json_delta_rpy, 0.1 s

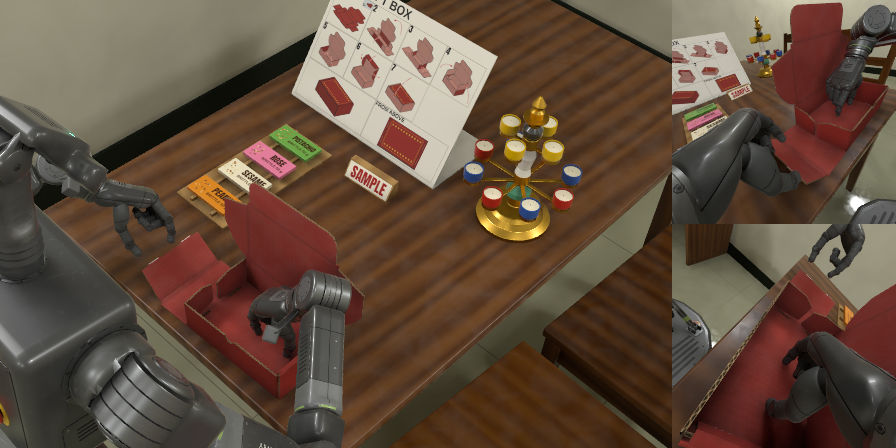R 402 -24 18, 1 -2 -100, -7 100 -2, 37, tips 16 10 124, 15 82 126, 7 44 74, -10 41 66, -22 39 60. L 350 242 92, -3 -55 -84, -90 37 -21, 31, tips 15 -15 124, 15 -78 125, 6 -44 74, -10 -41 66, -22 -40 59. Base. Camera -335 -858 1468, 51 48 -72, 72 -69 5

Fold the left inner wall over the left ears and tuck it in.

{"right": {"grip": 0.43}, "left": {"position": {"x": -1.3, "y": 8.6, "z": -14.1}, "rotation": {"roll": -2.8, "pitch": 3.1, "yaw": 1.7}}}
